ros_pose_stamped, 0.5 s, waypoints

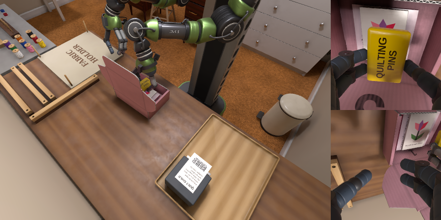R 478 -245 177, 37 36 -85, -20 93 31, 39, tips 0 -28 145, 12 28 147, -12 27 147. L 509 -52 112, 15 -12 -98, -1 99 -12, 46, tips 0 31 145, 12 -31 146, -12 -31 146. Base. Camera 835 334 690, -42 -33 -84, -64 77 1
right_pose: {position: {x: 0.4775, y: -0.2446, z: 0.1774}, orientation: {x: -0.065, y: 0.961, z: 0.174, w: 0.207}}
right_gripper: {position: 0.0391}
right_thumb: {thumb_x: 0.0000, thumb_y: -0.0285, thumb_z: 0.1451}
right_index: {index_x: 0.0115, index_y: 0.0281, index_z: 0.1470}
right_middle: {middle_x: -0.0115, middle_y: 0.0274, middle_z: 0.1466}
left_pose: {position: {x: 0.5093, y: -0.0525, z: 0.1115}, orientation: {x: -0.008, y: 0.995, z: -0.061, w: 0.072}}
left_gripper: {position: 0.0456}
left_thumb: {thumb_x: 0.0000, thumb_y: 0.0315, thumb_z: 0.1449}
left_index: {index_x: 0.0115, index_y: -0.0313, index_z: 0.1461}
left_middle: {middle_x: -0.0115, middle_y: -0.0313, middle_z: 0.1465}
base: {forward: 0.0000, left: 0.0000, turn_left: 0.000}

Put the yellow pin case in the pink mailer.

right_pose: {position: {x: 0.4777, y: -0.2450, z: 0.1772}, orientation: {x: -0.065, y: 0.961, z: 0.174, w: 0.207}}
right_gripper: {position: 0.0392}
right_thumb: {thumb_x: 0.0000, thumb_y: -0.0287, thumb_z: 0.1451}
right_index: {index_x: 0.0115, index_y: 0.0272, index_z: 0.1464}
right_middle: {middle_x: -0.0115, middle_y: 0.0270, middle_z: 0.1464}
left_pose: {position: {x: 0.5208, y: -0.0735, z: 0.0444}, orientation: {x: -0.014, y: 1.000, z: 0.000, w: -0.001}}
left_gripper: {position: 0.0311}
left_thumb: {thumb_x: 0.0000, thumb_y: 0.0231, thumb_z: 0.1432}
left_index: {index_x: 0.0115, index_y: -0.0263, index_z: 0.1456}
left_middle: {middle_x: -0.0115, middle_y: -0.0236, middle_z: 0.1453}
